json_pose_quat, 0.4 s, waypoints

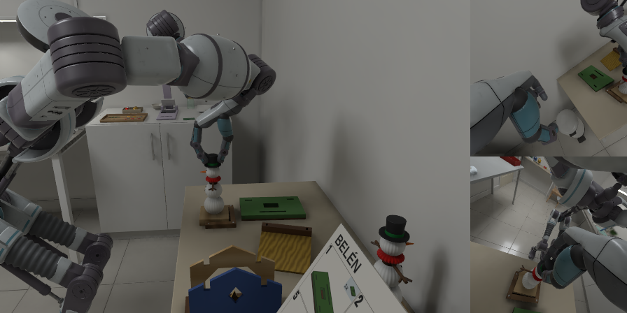R 608 -282 197, 0 -2 -100, -97 26 -1, 21, tips 21 38 153, 34 80 154, 9 78 154. L 588 23 322, 0 1 -100, -99 12 0, 41, tips 22 -16 147, 22 -101 148, 9 -54 93. Base. Camera 549 -1213 522, 12 94 -33, 99 -13 -1
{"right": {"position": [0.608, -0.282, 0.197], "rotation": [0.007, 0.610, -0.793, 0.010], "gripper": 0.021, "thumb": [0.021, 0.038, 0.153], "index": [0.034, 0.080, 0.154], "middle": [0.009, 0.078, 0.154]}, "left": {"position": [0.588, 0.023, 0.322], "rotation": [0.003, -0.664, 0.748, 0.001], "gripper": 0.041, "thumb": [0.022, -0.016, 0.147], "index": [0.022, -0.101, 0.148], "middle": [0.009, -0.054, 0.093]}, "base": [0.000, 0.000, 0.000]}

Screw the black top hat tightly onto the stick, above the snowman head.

{"right": {"position": [0.607, -0.283, 0.197], "rotation": [0.001, 0.216, -0.976, 0.006], "gripper": 0.006, "thumb": [0.024, 0.056, 0.148], "index": [0.033, 0.072, 0.152], "middle": [0.008, 0.072, 0.151]}, "left": {"position": [0.587, 0.023, 0.323], "thumb": [0.022, -0.015, 0.147]}}
